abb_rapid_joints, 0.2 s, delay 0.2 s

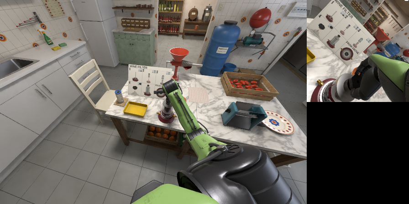R joints 23 25 102 -95 26, 549 -371 1022, -7 -13 -99, 84 -54 1, 35, tips 15 22 124, 24 72 125, 6 71 125, -10 41 60. Torso joints 812. Base. Camera 122 -36 1566, 61 -30 -74, -44 -90 0
MoveAbsJ [22.6,25.3,101.9,-95.3,26.2], vmax, fine, tool0;
g_MoveTo 34.5;
Set_thumb [15.3,21.8,124.2];
Set_index [23.6,71.6,124.8];
Set_middle [6.3,71.2,125.1];
Set_ring [-9.9,40.5,59.8];
Set_torso [811.8];
Set_base [0.0,0.0,0.0];

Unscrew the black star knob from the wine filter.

MoveAbsJ [12.5,25.3,109.9,-76.9,-19.7], vmax, fine, tool0;
g_MoveTo 20.1;
Set_thumb [16.8,38.3,120.4];
Set_index [22.8,63.9,123.7];
Set_middle [6.2,64.1,122.7];
Set_ring [-9.9,41.5,56.4];
